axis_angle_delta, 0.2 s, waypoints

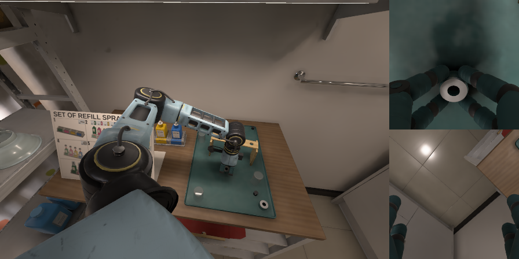R 536 -189 354, 0 0 -100, 0 100 0, 112, tips 19 -66 131, 19 66 131, -19 66 131, -19 -66 131. L 428 286 20, 0 0 -100, 79 62 0, 9, tips 19 12 131, 19 -13 131, -19 -14 131, -19 13 131. Base. Head 55 43. Camera 102 68 607, 42 60 -68, 82 -58 0

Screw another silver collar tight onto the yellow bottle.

right position: 0.0 0.0 0.0; rotation: -0.97 -0.25 0.02 0.1; index: 0.0 0.0 0.0; middle: 0.0 0.0 0.0; ring: 0.0 0.0 0.0
left position: 0.0 0.0 0.4; gripper: 0.0; thumb: 0.0 -0.8 -0.3; index: 0.0 1.2 -0.5; middle: 0.0 1.3 -0.5; ring: 0.0 -1.1 -0.4
base: 0.0 0.0 0.0
